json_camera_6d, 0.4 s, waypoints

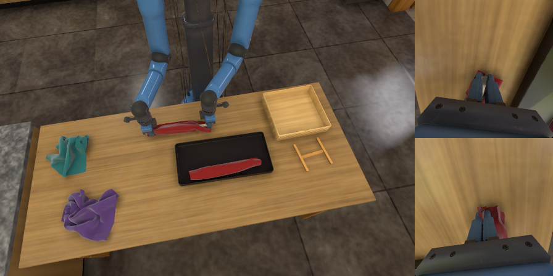R -295 -29 1249, 2 44 90, -17 -88 44, 7. L 10 -77 1258, 2 44 90, 17 88 -44, 13. Base. Camera 1121, -2 -44 -90
{"right": {"position": [-0.295, -0.029, 1.249], "rotation": [-0.986, 0.156, -0.057, -0.166, -0.885, 0.435], "gripper": 0.007}, "left": {"position": [0.010, -0.077, 1.258], "rotation": [0.985, -0.161, 0.057, 0.170, 0.883, -0.438], "gripper": 0.013}, "base": [0.000, 0.000, 0.000]}

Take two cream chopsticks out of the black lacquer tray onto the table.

{"right": {"position": [-0.295, -0.028, 1.251], "rotation": [-0.986, 0.157, -0.056, -0.166, -0.885, 0.436], "gripper": 0.007}, "left": {"position": [0.021, -0.078, 1.259], "rotation": [0.985, -0.160, 0.056, 0.169, 0.884, -0.436], "gripper": 0.008}, "base": [0.000, 0.000, 0.000]}
